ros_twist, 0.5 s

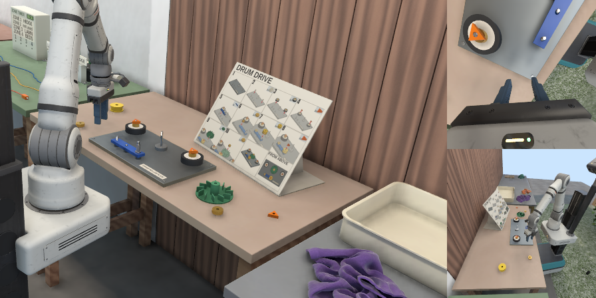R 429 227 66, 1 -1 -100, -93 -37 0, 42. Camera -731 -1004 706, 78 49 -39, 56 -82 11

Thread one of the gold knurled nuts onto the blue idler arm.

twist: {linear: {x: 0.035, y: 0.193, z: -0.022}, angular: {x: 0.00, y: 0.00, z: 0.72}}
gripper: {position: 0.042}
